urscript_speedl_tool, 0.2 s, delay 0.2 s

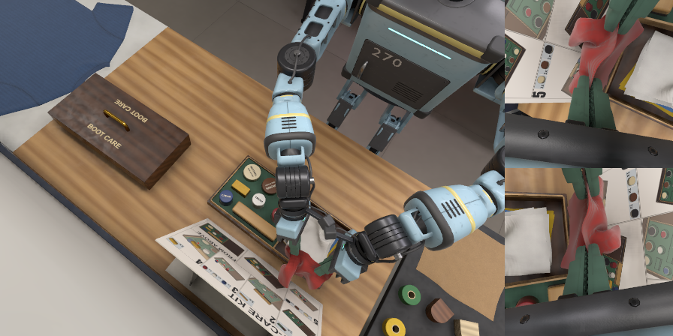R 156 801 147, 15 83 -53, -46 -42 -78, 2. L 216 797 98, -44 87 -20, 46 41 79, 3. Base. Camera 969, 5 91 42, 100 -6 0

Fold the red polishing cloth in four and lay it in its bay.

speedl(in_tool([-0.004, 0.007, 0.005, 0.00, 0.00, -0.02]), a=5) # right
rq_move(255) # right
speedl(in_tool([0.001, -0.003, 0.003, 0.00, 0.00, 0.00]), a=5) # left
rq_move(242) # left
set_base([0.000, 0.000, 0.00])
